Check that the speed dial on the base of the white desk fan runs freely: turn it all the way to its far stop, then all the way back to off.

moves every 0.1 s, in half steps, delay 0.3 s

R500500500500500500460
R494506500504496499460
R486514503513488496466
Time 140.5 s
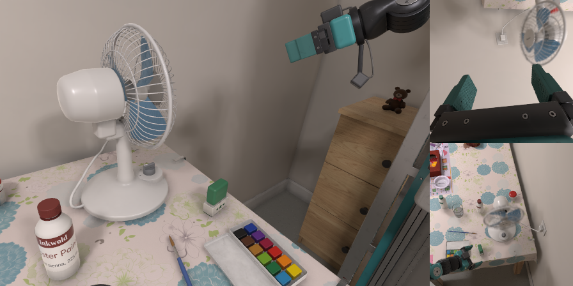C528 R545516399422550538457500410094e615437337

R477522506518480493500
R473528507523474492500
R472530506525472492500
R470530507528472492500
R472530506528474492500
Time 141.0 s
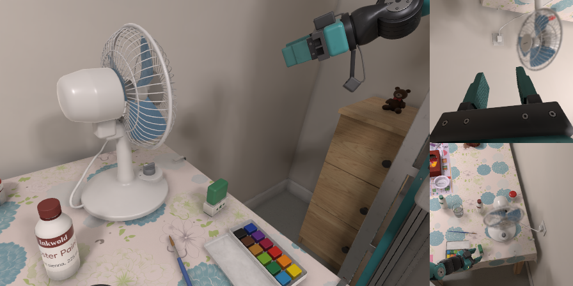C528 R541520400420550533469513406048e611438345

R472530506527474490500
R472528506525472492500
R473530507527472493500
R475530506528474494500
R475530506528472494500
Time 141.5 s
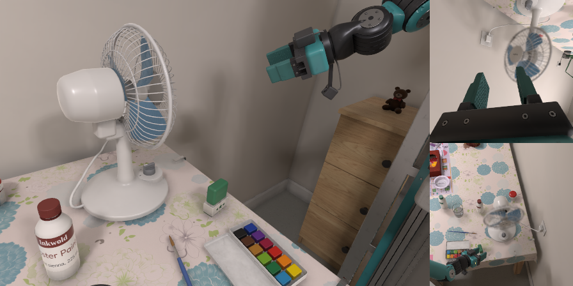C528 R532529402416549524498540408048e604442359

R473528507527472493500
R473530507527472493500
R473528504527474496500
R475528506527474496500
R473528504527472496500
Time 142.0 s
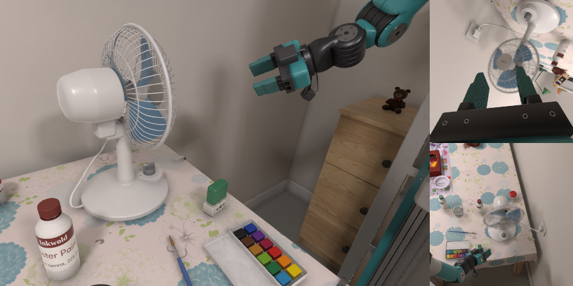C528 R525537403414549515522561424048e597448371

R473530504528472497500
R473528504528472497500
R473528504528472497500
R473528504527472499500
R475528506528472500500
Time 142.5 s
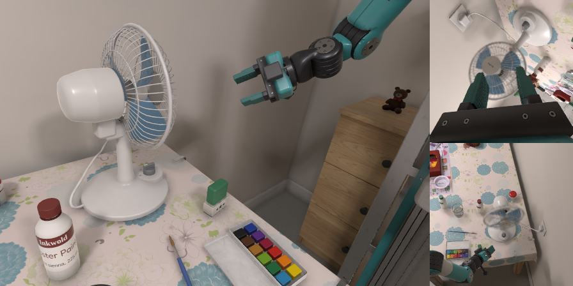C528 R519544404413549507539576447048e590455380

R475528506528474500500
R475528503527474501500
R473528504527472501500
R475528506527472501500
R473528504528472503500
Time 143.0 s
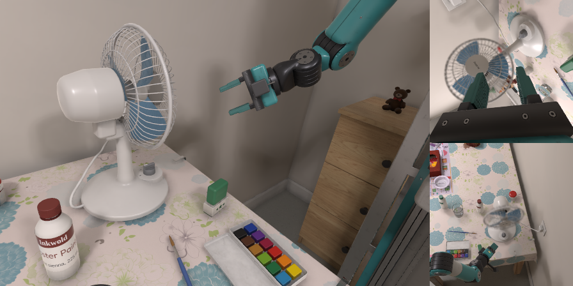C528 R512551406413549497549585479048e584463387

R473528504527474504500
R475528503527474504500
R475528503527474504500
R475528503527472504500
R473526504528472506500
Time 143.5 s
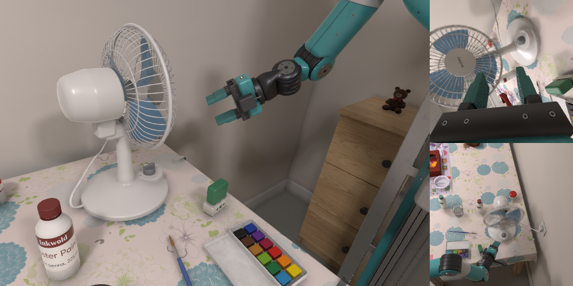C528 R504559407414549487547587514048e579473393

R475526503528474506500
R473528501527474507500
R475528503527474507500
R475528503527472507500
R476526501528474509500
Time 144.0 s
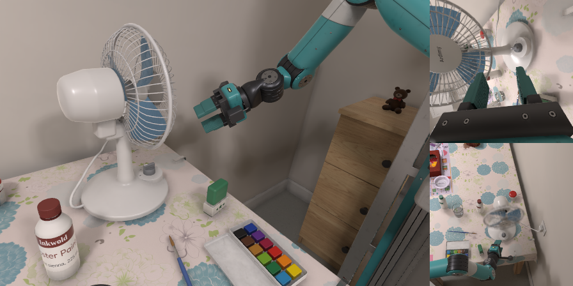C528 R497566408415549478535581546048e573482397

R475526500527474510500
R475526500527474510500
R475526500527472510500
R476524499525474509500
R477524500527474510500
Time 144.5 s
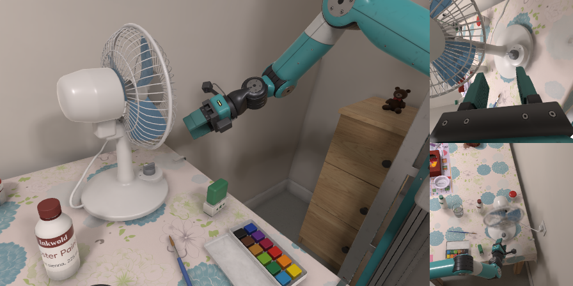C528 R490574408418549470514568572048e568493399

R477524500527474510500
R477524500525474511500
R477522497525474511500
R479522496525474511500
R479520496525474511500
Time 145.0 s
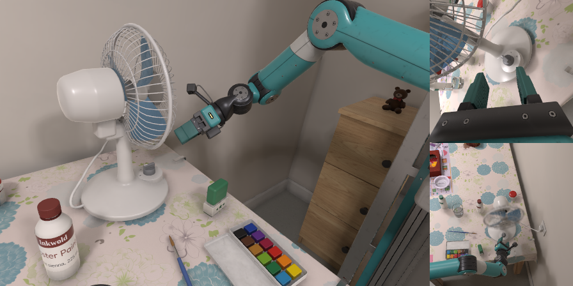C528 R484580408422550462489549587048e564504401

R480522497525474511500
R482518496525474511500
R483516494525472511500
R486516494525472511500
R487516496525474511500
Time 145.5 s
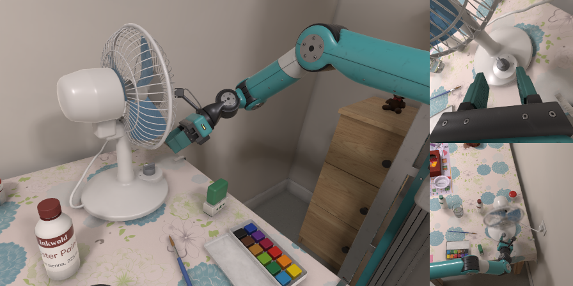C528 R479586407427552455463525589048e561515400

R487512496524476510500
R490508496518480507500
R496506499510488504500
hold
R500500500501500501500
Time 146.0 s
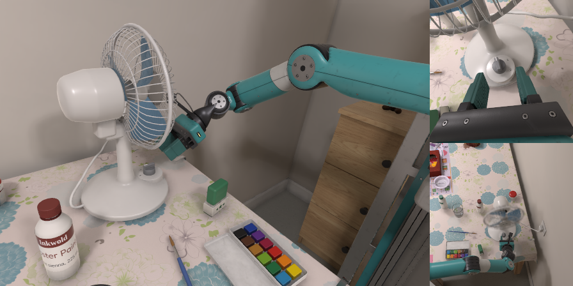C528 R475589406434556450441501580048e559524399

hold
hold
R497502497
R487512487
R477522474499498501500
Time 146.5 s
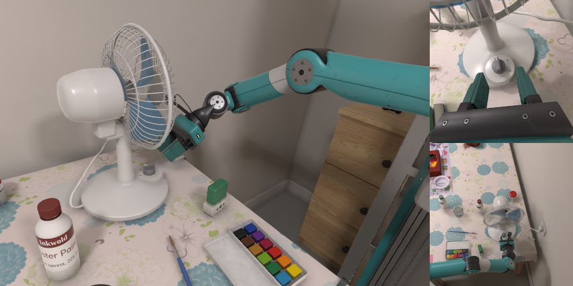C528 R475590406434556450440500580048e559525399

R470526467
R469524469
R473516473
R482510482
R489506489
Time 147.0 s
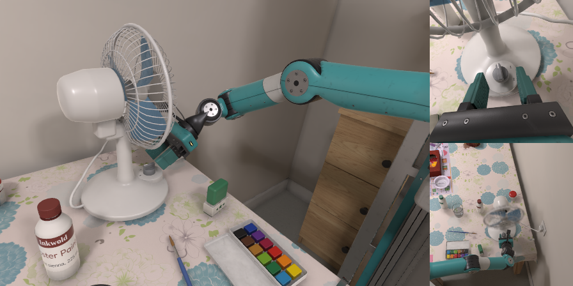C528 R469595399434555449439500579048e555532395

R493502496
hold
hold
R500500500500500500460
R500500500500500500460
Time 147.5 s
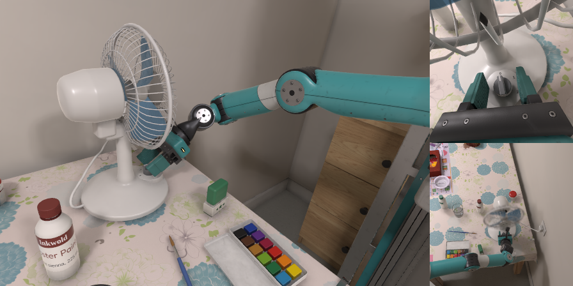C528 R466596397434555450439500580048e554534393

R499500499500500500460
R499500501500500500469
hold
hold
hold
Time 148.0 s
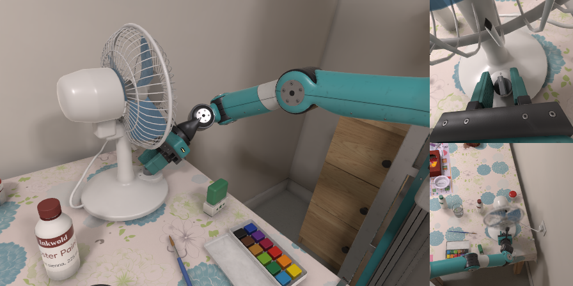C528 R466596397434555449439500579030e554535393

hold
R496500501500514500500
R496500501500526500500
R494500503500534500500
R496500504500538500500
R496500504500540500500
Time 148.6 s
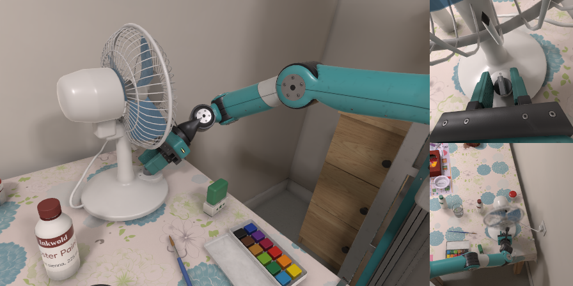C528 R466596397430555455446500584031e552526393

R496500504500540500500
R497500503500540500500
R499500504500542500500
R499500504500542500500
R497500503500542500500
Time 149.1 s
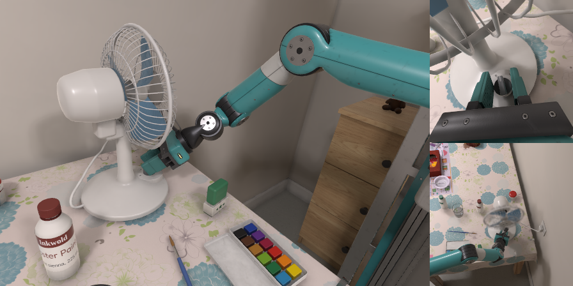C528 R466596398419555482479501598030e549511388

R497500503500540500500
R497500503500540500500
R497500503501542501500
R499500501503540500500
R499500501501532501511
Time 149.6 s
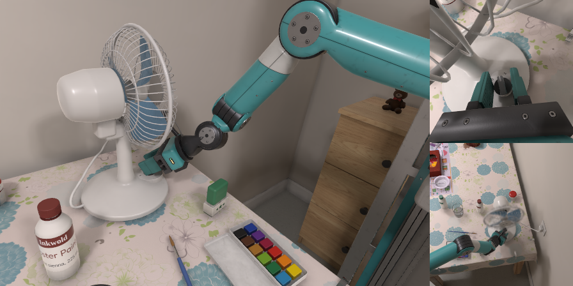C528 R466596399418556513517501599030e544502377

R499500501500516500500
R497500500500504500500
hold
R501500499500492500500
R501500499500478500500
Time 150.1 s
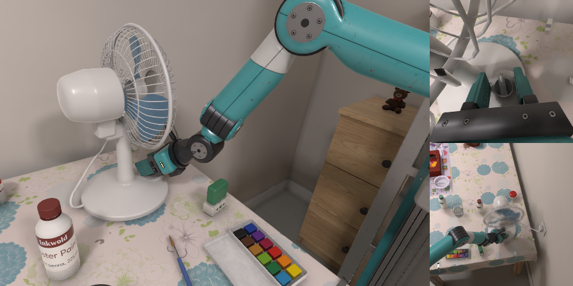C528 R465596399423555532538500592041e540501368

R500500497500466500500
R499500496500460500500
R500498497499458501500
R500500497499458501500
R500498497500458500500
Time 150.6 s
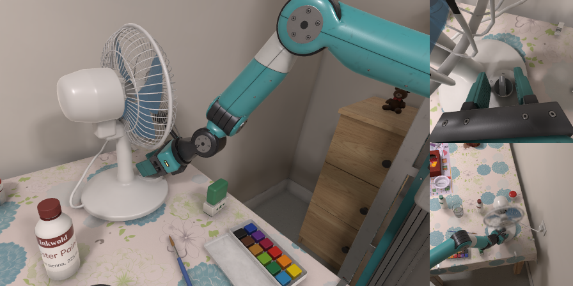C528 R465596399418556515518500598041e544502376

R501500496500458500500
R501498496500458500500
R501500496500458500500
R500500497499460501500
R500500497499460501500
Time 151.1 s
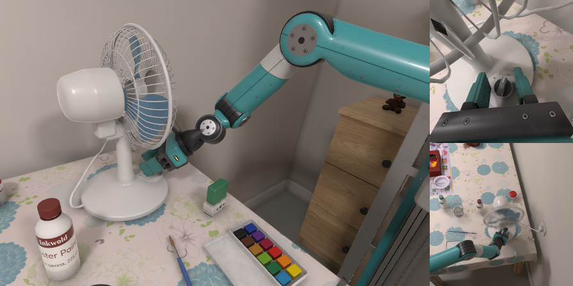C528 R465596398419556483480500598041e549510387

R501500496500462500500
R503500497500464500500
R501500499499468501500
R503500500500480500500
R501500499500492500500
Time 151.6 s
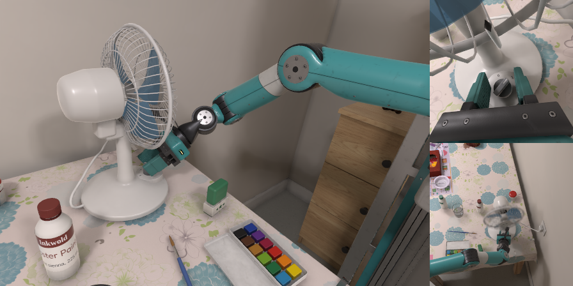C528 R465596397430556456447500585041e552526393

hold
R499502499500500500460
R500498500500500500460
R500498500500500500466
hold
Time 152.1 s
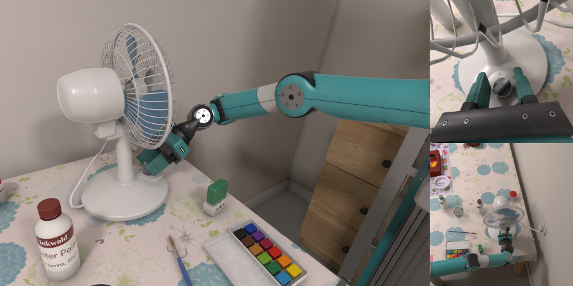C528 R466596397434555449439500579034e554536393

R499498501500502500500
R497498503499512501500
R497498503499526501500
R496498504500534500500
R496498504501536499500
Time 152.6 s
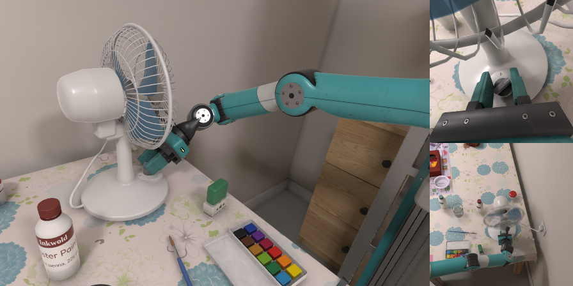C528 R466596397433555450441500581030e553533393

R496498504500540500500
R497498503500542500500
R497498503500540500500
R497498503500540500500
R497498503501542501500
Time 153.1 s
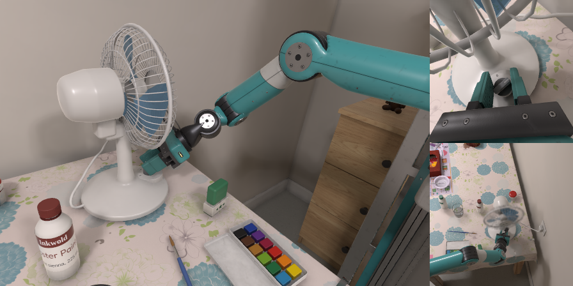C528 R465596398420555476471501596030e550513389

R497498503501540501500
R499498501501540499500
R499500501501542499500
R499500501500540500500
R499500501500540500500
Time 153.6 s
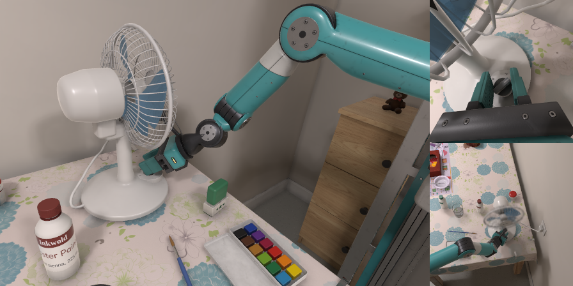C528 R465596399418556510512500599030e545504380

R499500501501538501500
R500500500501534501500
R500500500500526500500
hold
R500500497500506500500
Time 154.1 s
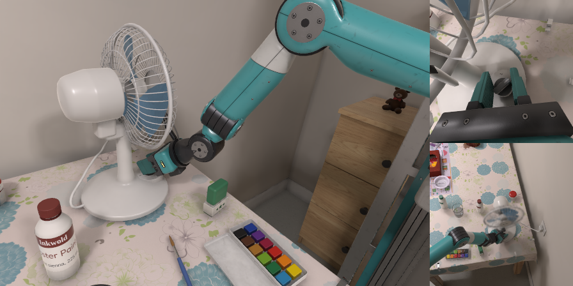C528 R465596400424555535542500591030e539501366

hold
hold
hold
hold
hold
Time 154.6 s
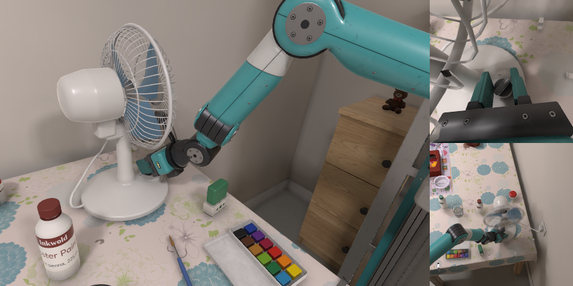C528 R465596400426555539547500588030e538501364

hold
hold
hold
hold
hold
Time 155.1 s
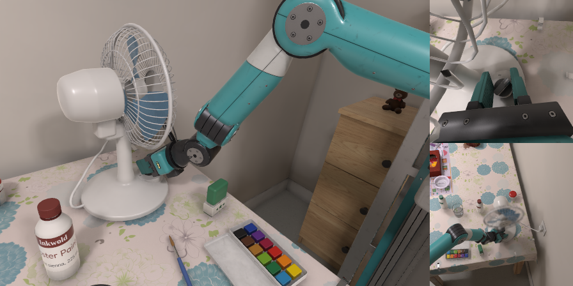C528 R465596400426555539547500588030e538501364

hold
hold
hold
hold
hold
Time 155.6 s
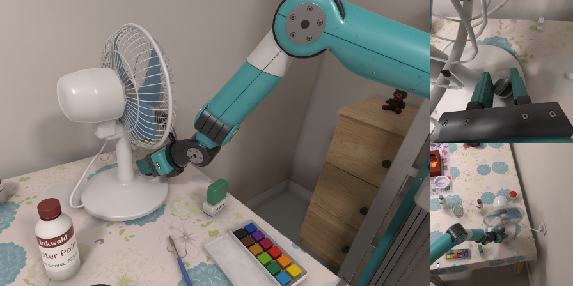C528 R465596400426555539547500588030e538501364

hold
hold
hold
hold
R499500496499484499500
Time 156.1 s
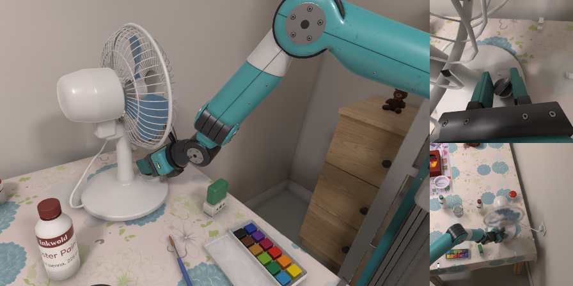C528 R465596400426555539547500588030e538501364

R500500494499468499500
R499500493500460500500
R500500494500460500500
R500500494499458501500
R500500494499458501500
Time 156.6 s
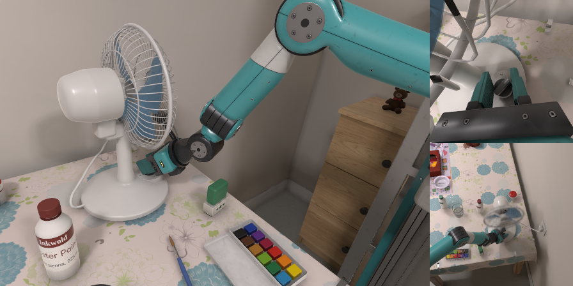C528 R465596399421555526531500595030e541501371

R500500494499458501500
R500500494500460500500
R501500496499460499500
R501500496499460499500
R501500496499460501500
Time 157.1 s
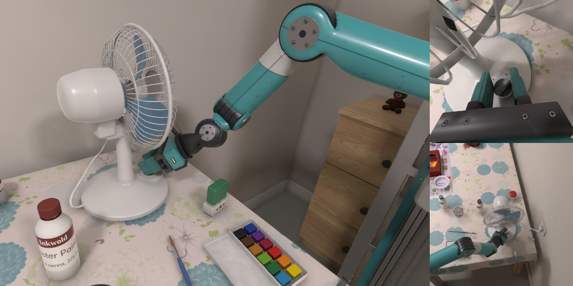C528 R465596398417555491489499599030e547507384

R500500497499460501500
R500500497499460501500
R500500497500464500511
R500500500500478500500
hold
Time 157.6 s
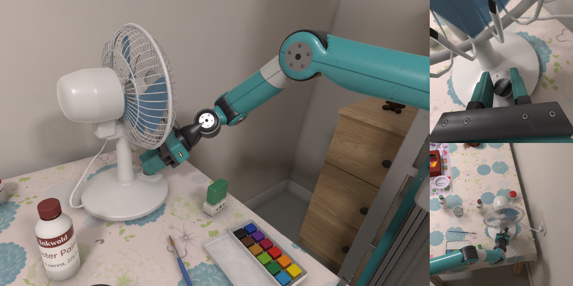C528 R465596397425555464456500590030e551519392

hold
R499498501499504501500
R499500501500518500500
R497500503500532500500
R499498501500540500500
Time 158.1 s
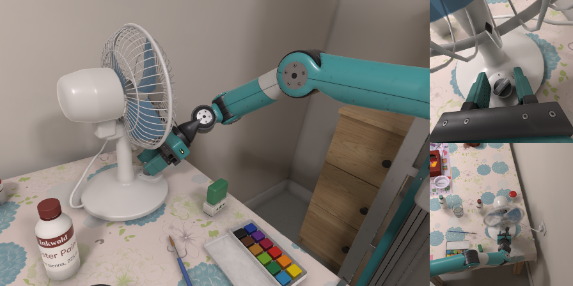C528 R465596397429555457448500586041e552525393

R500500503500540500500
R500498503501540499500
R500500506501540499500
R500500503500542500500
R500500503500542500500
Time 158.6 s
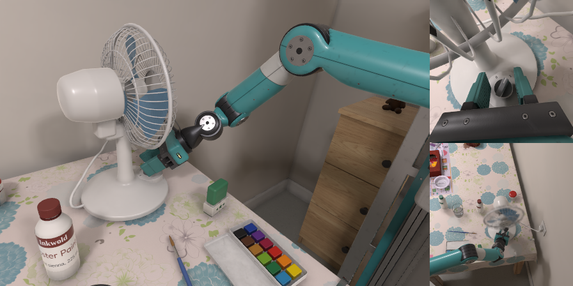C528 R465596398419555482479500598041e549511388

R500500503500540500500
R499500504500540500500
R500500503500542500500
R500500503501540499500
R501500501501542499500
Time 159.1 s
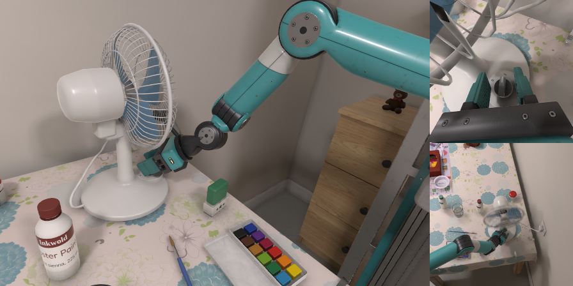C528 R465596399418555513516501599041e544503377

R500500503500540500500
R501498501500526500500
hold
R500500500
R500502500500500500460
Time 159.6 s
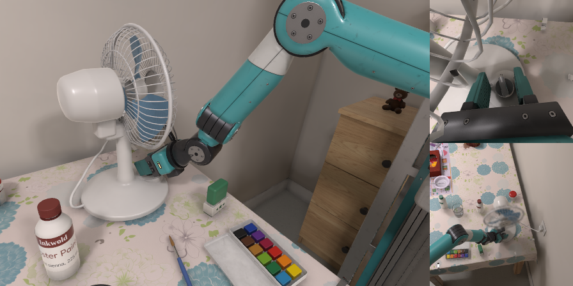C528 R465596400427555540548500588041e538501364

R500500500500500500460
R497500497500500500470
hold
R497500497500496500500
R497500497500482500500
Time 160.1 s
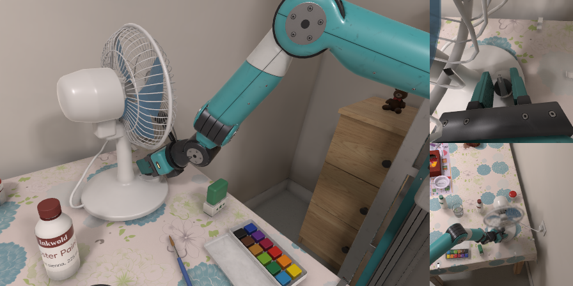C528 R466596400427555540548500588030e538501363

R497500494499468499500
R497500494497460500500
R497500494499458501500
R499500496499458501500
R499500496499458501500
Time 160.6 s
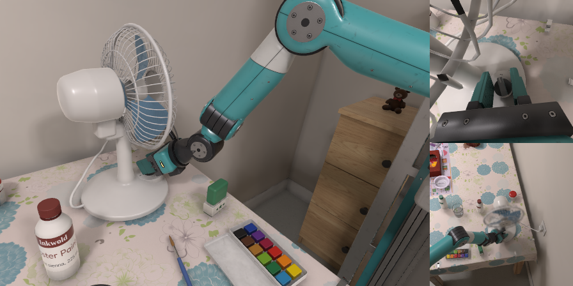C528 R465596399421556526531500595030e541501371

R499500496499458501500
R499500496499460501500
R499500496500460500500
R499500496500460500500
R499500496499460501500
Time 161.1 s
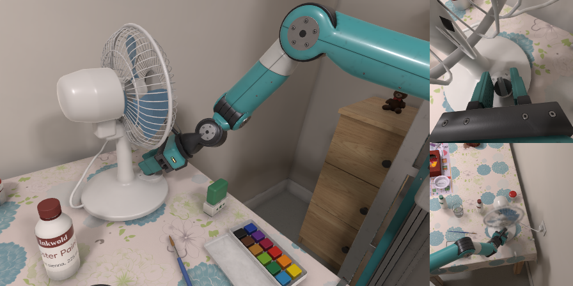C528 R465596398417555494493500600030e547507384

R499500496499460501500
R497500497499458501500
R497500497499460501500
R499500499499466501500
R497500500499474501500
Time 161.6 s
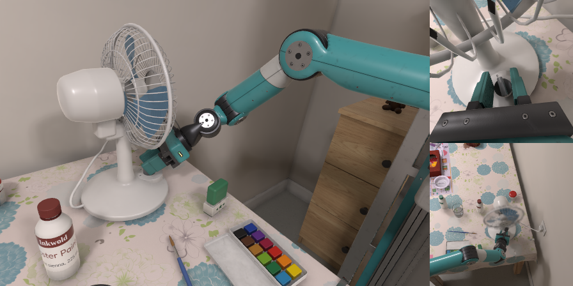C528 R466596397427556461453500588030e551519392

R499500501500484500500
R499500501501494501500
hold
hold
hold
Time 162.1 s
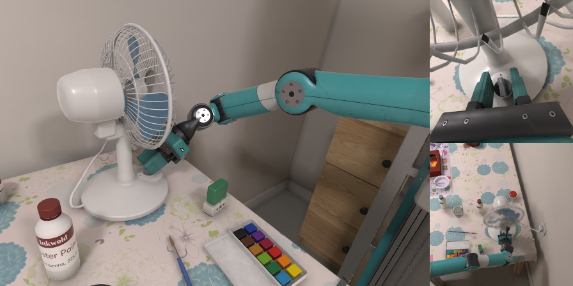C528 R466596396434555449439501580030e553535393

hold
hold
hold
hold
hold
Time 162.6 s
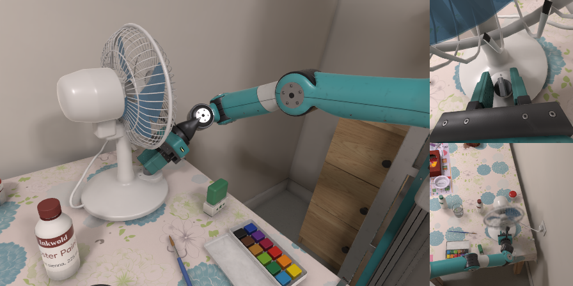C528 R466596396434555449439501579030e553536393

hold
hold
hold
hold
hold
